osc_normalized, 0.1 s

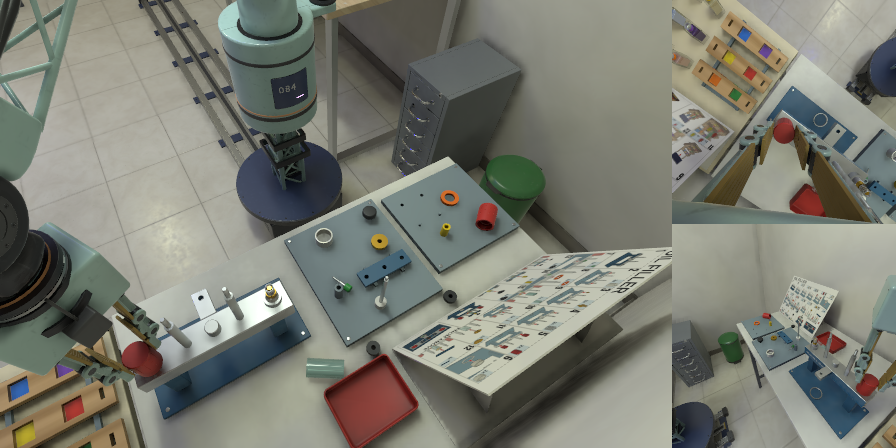R 840 -588 190, 0 0 -100, -49 87 0, 42. Base. Camera 1126 -412 764, -48 28 -83, 50 86 0

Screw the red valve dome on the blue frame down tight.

[0.000, 0.000, 0.000, 0.000, 0.000, 0.000, 0.38, 0.000, 0.000, 0.000]
